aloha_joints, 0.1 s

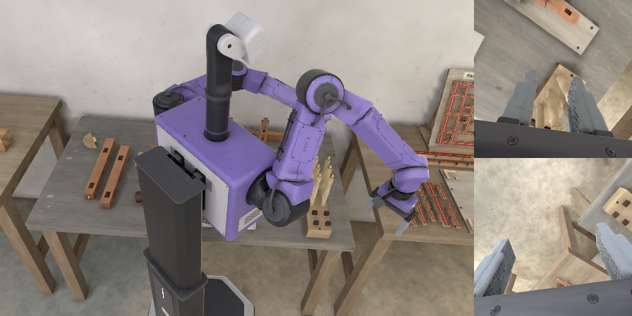R joints 161 -15 -40 126 47 -60 -40, 353 -414 390, 0 0 -100, 0 100 0, 94. L joints 93 10 78 78 49 107 104, 540 18 273, 13 21 -97, 93 -36 4, 38. Torso joints 832. Base. Camera -478 -581 1276, 52 49 -69, 73 -68 7
[1.617, 0.171, 1.362, 1.363, 0.863, 1.862, 1.815, 0.40, 2.802, -0.254, -0.696, 2.208, 0.812, -1.044, -0.702, 1.00, 0.832, 0.000, 0.000, 0.000]

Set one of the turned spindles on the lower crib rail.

[1.509, 0.059, 1.489, 1.064, 0.975, 1.788, 1.760, 0.40, 2.803, -0.254, -0.697, 2.208, 0.812, -1.045, -0.703, 1.00, 0.832, 0.000, 0.000, 0.000]
